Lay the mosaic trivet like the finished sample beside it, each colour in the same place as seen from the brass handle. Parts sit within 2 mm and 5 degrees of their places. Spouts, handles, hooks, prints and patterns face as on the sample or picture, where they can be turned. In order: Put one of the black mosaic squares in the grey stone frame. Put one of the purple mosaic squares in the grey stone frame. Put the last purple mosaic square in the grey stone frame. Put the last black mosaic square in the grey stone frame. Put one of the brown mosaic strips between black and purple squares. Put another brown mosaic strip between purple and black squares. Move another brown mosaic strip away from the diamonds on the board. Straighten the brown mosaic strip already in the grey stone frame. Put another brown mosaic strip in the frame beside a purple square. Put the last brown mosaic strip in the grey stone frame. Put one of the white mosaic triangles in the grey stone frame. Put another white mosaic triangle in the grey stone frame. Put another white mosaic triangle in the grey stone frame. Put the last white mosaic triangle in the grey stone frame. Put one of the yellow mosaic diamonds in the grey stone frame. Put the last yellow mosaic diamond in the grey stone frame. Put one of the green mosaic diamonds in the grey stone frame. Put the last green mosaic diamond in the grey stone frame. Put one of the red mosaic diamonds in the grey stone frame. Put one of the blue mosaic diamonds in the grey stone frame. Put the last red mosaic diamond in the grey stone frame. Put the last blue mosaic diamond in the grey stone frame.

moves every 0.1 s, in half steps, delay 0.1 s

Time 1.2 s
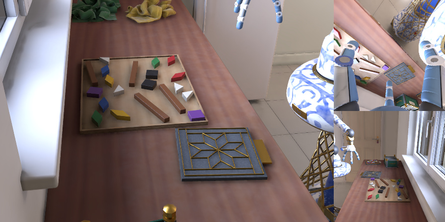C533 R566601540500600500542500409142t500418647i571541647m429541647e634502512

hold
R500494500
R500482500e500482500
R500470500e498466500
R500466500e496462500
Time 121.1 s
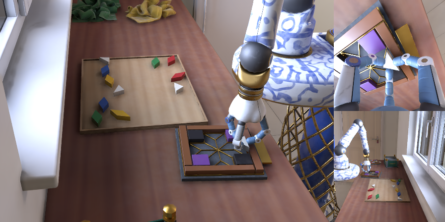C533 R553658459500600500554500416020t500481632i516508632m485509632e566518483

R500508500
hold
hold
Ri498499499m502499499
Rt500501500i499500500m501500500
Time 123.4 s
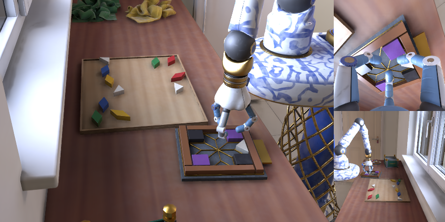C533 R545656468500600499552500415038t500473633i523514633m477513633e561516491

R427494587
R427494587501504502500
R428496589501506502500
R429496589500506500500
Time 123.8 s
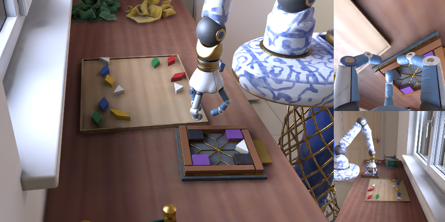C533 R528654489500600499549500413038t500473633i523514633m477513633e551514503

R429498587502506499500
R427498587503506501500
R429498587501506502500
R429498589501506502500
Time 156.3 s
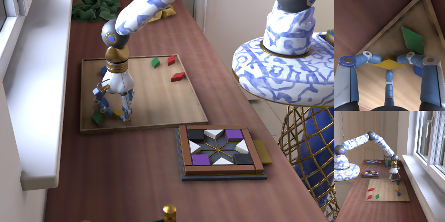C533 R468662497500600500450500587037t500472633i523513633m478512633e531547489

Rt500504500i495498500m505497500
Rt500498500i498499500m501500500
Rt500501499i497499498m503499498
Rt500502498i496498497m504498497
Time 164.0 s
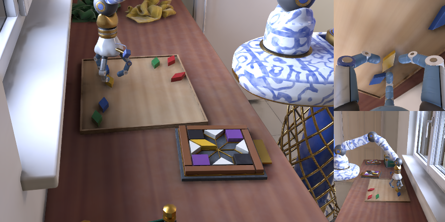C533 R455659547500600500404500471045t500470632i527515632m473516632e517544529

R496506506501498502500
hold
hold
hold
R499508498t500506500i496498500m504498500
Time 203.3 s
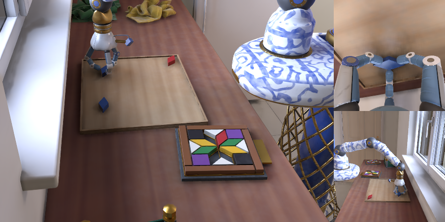C533 R449663567500600500440500420034t500476632i522513632m478513633e514555549

Rt500499500i496498500m502499500
R500500500t500500499i498499499m503499498
Rt500501498i497499498m504498497
hold
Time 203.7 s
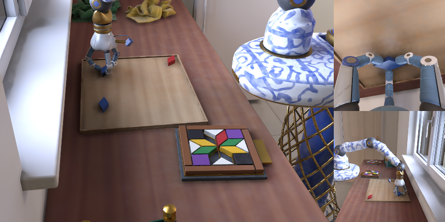C533 R449663567500600500440500420031t500476632i521511633m480511633e514555549

R500498500t500501499
R500486500
R502474499m503499499
R509470490500498500500
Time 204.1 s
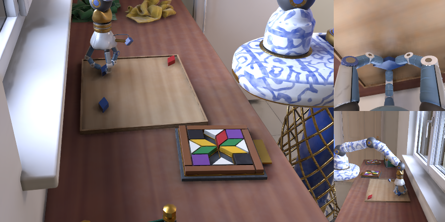C533 R449661567500600500440500420031t500476632i521511632m480511632e515554549

R521472476500496500500
R540474452500492500500
R560480430500488500500
R570486416500486500500
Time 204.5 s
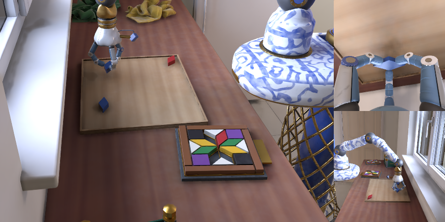C533 R455656560499600500444500417031t500476632i521511632m480511632e518545546

R573488413499486498500
R575490412499486498500e533444448
R575492412499484498500
R576494409501484497500
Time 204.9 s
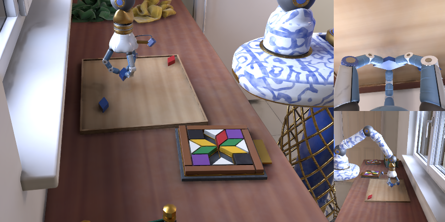C533 R470653542499600500453499412031t500476632i521511632m480511632e525531536

R576496410501486497500
R576496410499486498500
R575496412499486498500
R575498412499486498500
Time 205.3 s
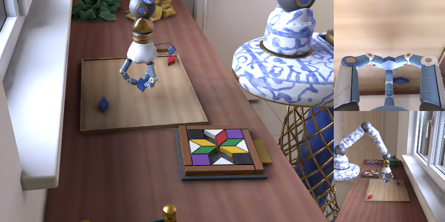C533 R486652523499600500462500407031t500476632i521511632m480511632e532523526

R575498412499486498500
R575500412499486498500
R574500410499484498500
R576502410500484500500
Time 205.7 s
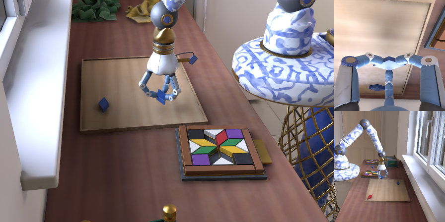C533 R502652504500600500472500404031t500476632i521511632m480511632e539518516

R577502411500486500500
R579502411499486498500
R575504412499486498500
R573508413499486498500
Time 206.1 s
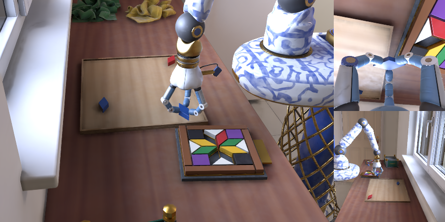C533 R518653486500600500483500401031t500476632i521511632m480511632e548516504

R571510418497486499500
R557512433497488499500e534508452
R542512451500492500500e527510461
R524510472500496500500e512508479
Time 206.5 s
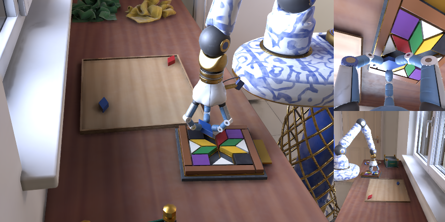C533 R531655470500600500492500400031t500476632i521511632m480511632e555517493

R511506488
hold
hold
hold
R498504501500502500500
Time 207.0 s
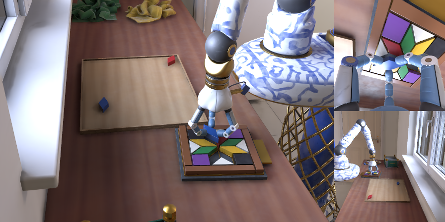C533 R534656467500600500493500400031t500476632i521511632m480511632e557518490

R500510500500504500500
R500516500
R500518500
R500514500
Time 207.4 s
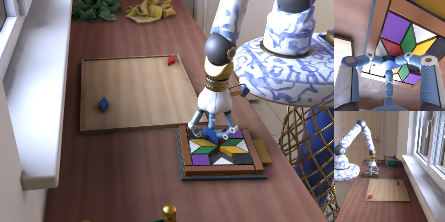C533 R534658467500600500491500400031t500476632i521511632m480511632e556520489

R500508500
hold
hold
hold
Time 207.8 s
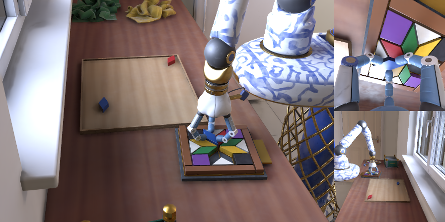C533 R533660467500600500491500400031t500476632i521511632m480511632e555521488

Ri498500499m502499499
Rt500499500i499500500m501500500
Ri501501500m499501500
Rt500498500i502501500m498501500
Rt500497500i503502500m496502500
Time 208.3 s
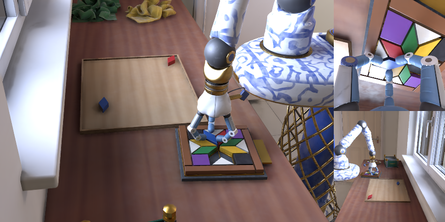C533 R534660467500600500491500400032t500476632i521511632m479511632e555521488

Rt500495500i505503500m495503500
hold
hold
hold
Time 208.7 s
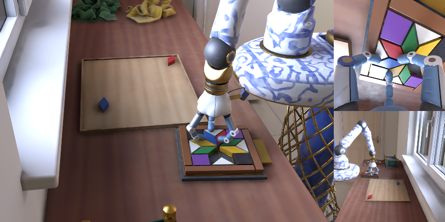C533 R533660467500600500491500400043t500471632i526514632m475514632e555521488

hold
R501494502i500501500
R499486504
R496480518500504500500
R488478544500508500500
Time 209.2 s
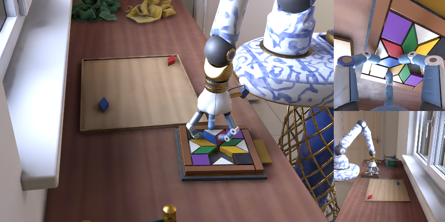C533 R533658468500600500491500400044t500470632i526515632m474514632e556520489

R480482571500512500500
R475486592500516500500
R475490602500518500500
R474492607500520500500
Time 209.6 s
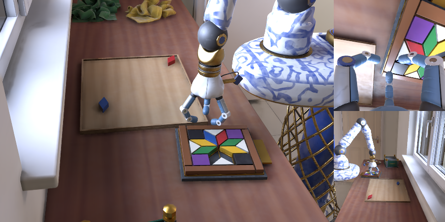C533 R529655484500600500481499402044t500470632i526515632m474515632e553515498

R472494607500520500500
R475496609502518499500
R475496609502518499500
R476498606502518499500
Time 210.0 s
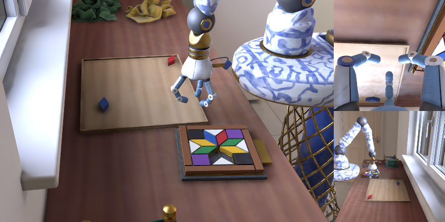C533 R524653506500600499468499405044t500470632i526515632m474515632e547513513

R477500608502518499500
R477500608503518501500
R477500608501520502500
R479500609500520500500
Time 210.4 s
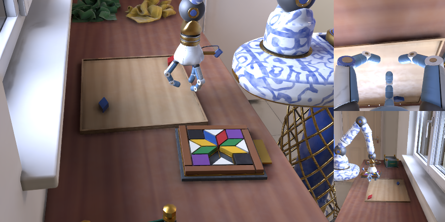C533 R519653528500600500456500410044t500470632i526515632m474515632e543512528

R481502608502518499500
R480502607502518499500
R480504607503518501500
R481504608501518502500
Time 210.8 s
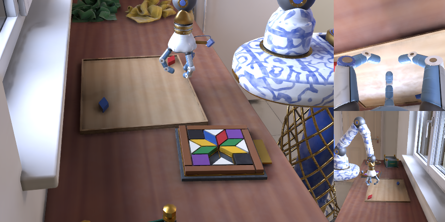C533 R515654551500600499444500417044t500470632i526515632m474515632e542514544

R482506606500518500500e495518557
R481506608502520499500
R482510604503520501500
R485512601501518502500
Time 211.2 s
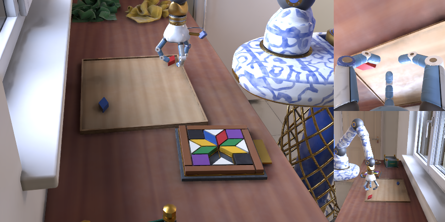C533 R511655574500600500433500426044t500470632i526515632m474515632e541517557

R488514587501516502500
R491514565502512499500
R492512539502508499500
R496508518
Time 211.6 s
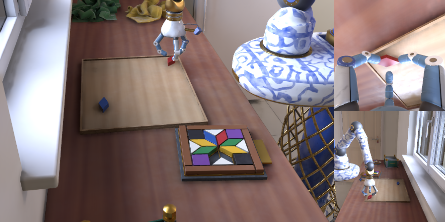C533 R509658590500600500426500433044t500470632i526515632m474515632e540523567

R500506506
hold
hold
hold
R497508499t500506500i496498500m504498500
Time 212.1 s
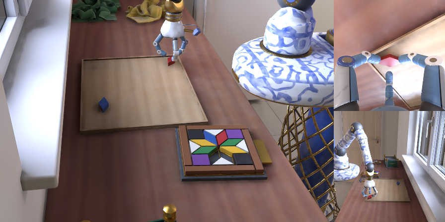C533 R509660591500600500425500434044t500470632i526515632m474515632e540524569

R497518499
R499516498i496498500m504498500
R502510499t500503500i496497500m504498500
Ri496497500m504498500
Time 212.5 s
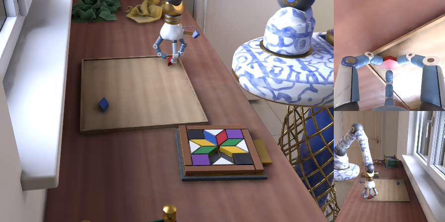C533 R508662591500600500425500434035t500476632i523513632m478513632e538526569

Rt500502500i496498500m504498500
Rt500499500i499500499m501499499
Rt500500499i496498498m503498498
hold
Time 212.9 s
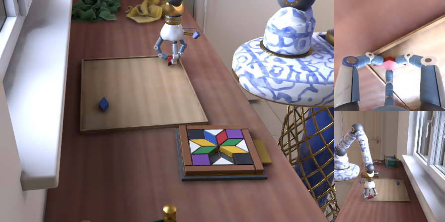C533 R509663591500600500425500434031t500477632i521512633m480512633e538527570

hold
R500488500i497499498
R499476498
R500470489
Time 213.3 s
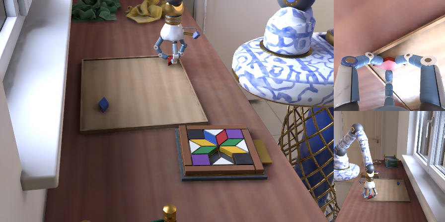C533 R509662591500600500425500434031t500476632i520511632m479511632e538526569

R504472475i497500499
R509476448
R514482419
R518486400
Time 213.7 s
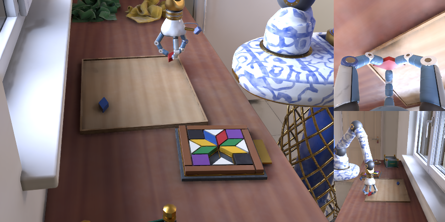C533 R509656586500600500425500434031t500476632i520510632m479511632e541521564

R519488392
R520490389
R520492389
R519494392
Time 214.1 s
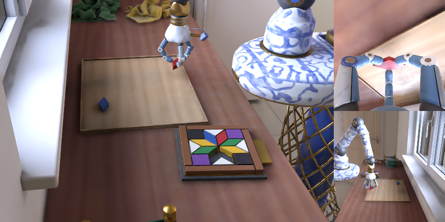C533 R513653564500600501425500434031t500476632i520511632m479511632e542515551

R519496392
R521496391
R521496391
R519496392
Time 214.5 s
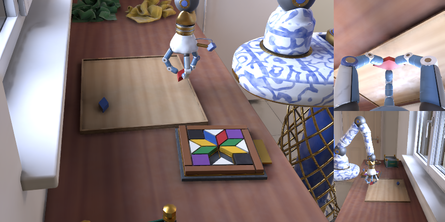C533 R518652541500600501425500434031t500476632i520511632m479511632e543512536

R520498389497500499500
R520498389
R521498391e524502424
R520498389
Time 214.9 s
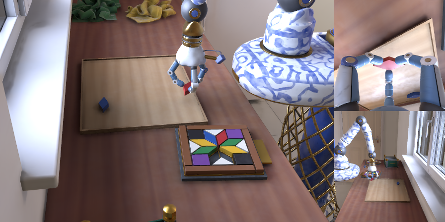C533 R522652518500600501425500434031t500476632i520511632m479511632e546511520

R520500389
R521500391
R521500391
R522502393
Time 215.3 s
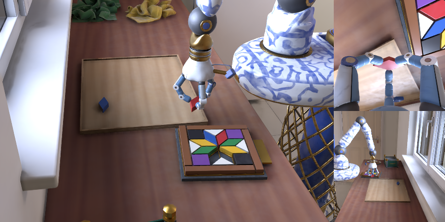C533 R526652495500600501425500434031t500476632i520511632m479511632e553512503

R522504393m504499498
R523504390
R522504393
R521506397
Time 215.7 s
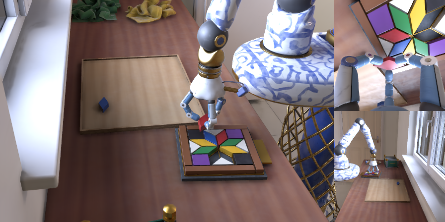C533 R530653472500600501425500434031t500476632i520511632m479511632e560516490

R519510404e529530450
R514512421e523528456
R510512444e515522469
R506508470
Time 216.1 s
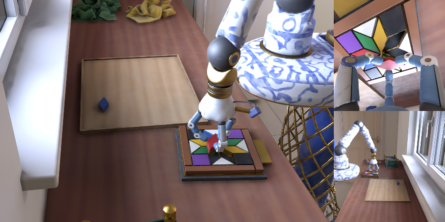C533 R533655452500600501425500434031t500476632i520511632m480511632e566522479

R502506489
hold
hold
hold
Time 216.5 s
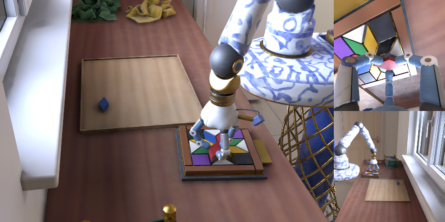C533 R534656448500600500425500434031t500476632i520511632m480511632e567524477

R502506499499502498500
R501512497
R499516498500502500500
R500516500
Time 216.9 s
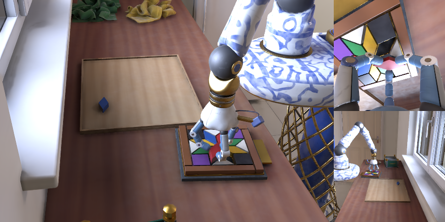C533 R534658448500600500424500435031t500476632i520511632m480511632e566525476

R501512502
R500506500
R500502500
hold
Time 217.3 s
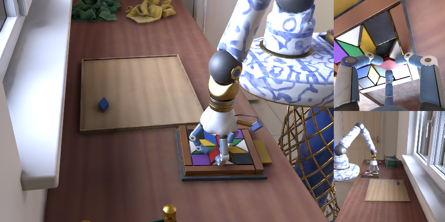C533 R534660448500600500424500435031t500476632i520511632m480511632e565527475

Rm503498499
hold
hold
hold
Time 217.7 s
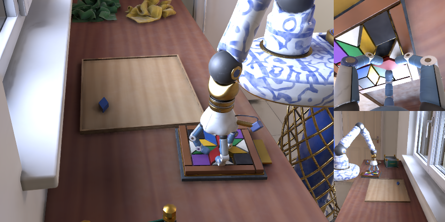C533 R534660448500600500424500435031t500476632i520511632m479511632e565527475

R501500502500498500500
hold
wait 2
Ri499500499m502499499
Ri499500500m501500500
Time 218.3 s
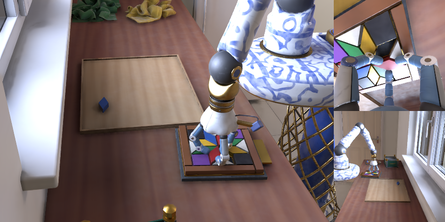C533 R534660448500600500424500434031t500476632i520511632m479511632e565527475

Rt500499500i501501500m499501500
Rt500498500i502501500m498501500
Rt500497500i503502500m497501500
Rt500496500i503502500m497502500
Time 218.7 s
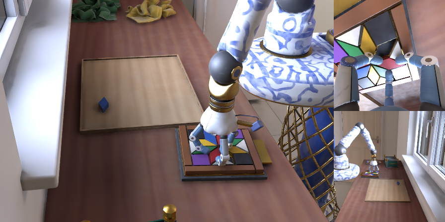C533 R534660448500600500424500434033t500475632i521511632m478511632e565527475

Rt500496500i504503500m495503500
Rm495504500
Rt500498501m496504501
hold
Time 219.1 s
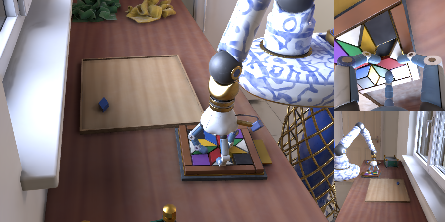C533 R534660448500600500424500434043t500471632i525514632m474514632e565527475

R498494501
R496484501
R482476515500498500500i501501500m501500500
R457476534500494500500m501499500
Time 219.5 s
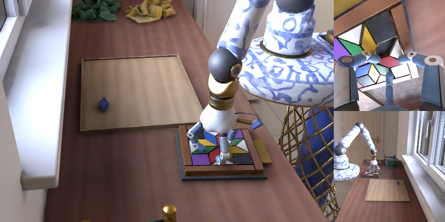C533 R534658448500600500425500434045t500470633i526514632m472516633e566526476

R432480554500490500500
R416486563500488500500m501499500
R410490570500486500500
R407492573500486500500
